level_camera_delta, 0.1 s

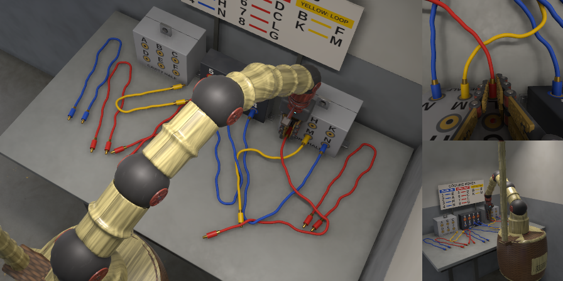R 280 1388 825, -2 100 -2, -88 0 48, 15. Base. Camera 1450, 2 87 50, 100 -2 0

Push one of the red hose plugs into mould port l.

R499500499500500500511 B500500500
